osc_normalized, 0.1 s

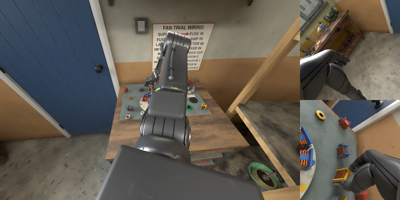R 249 -754 903, -6 -25 -97, 98 -21 -1, 14, tips 13 21 104, 13 58 105, 6 37 56, -8 34 50, -18 33 45. L 504 262 1066, 0 0 -100, -100 0 0, 81, tips 13 10 103, 18 -89 104, 3 -90 105, -11 -90 102, -24 -88 86. Base. Head -75 43. Camera 74 -82 1406, 19 -71 -68, -97 -26 0

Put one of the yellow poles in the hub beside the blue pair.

[-0.003, 0.004, 0.039, 0.001, 0.001, -0.076, 1.00, 0.000, 0.000, 0.000, 0.000, 0.000, 0.000, 0.000, 0.000, 0.000, 0.000, 0.000, 0.000, 0.000, 0.000, 0.000, 0.000, 0.000, 0.000, 0.000, 0.000, 0.000, -1.00, 0.000, 0.000, 0.000, 0.000, 0.000, 0.000, 0.000, 0.000, 0.000, 0.000, 0.000, 0.000, 0.000, 0.000, 0.000, 0.000, 0.000, 0.000, 0.000, 0.000]
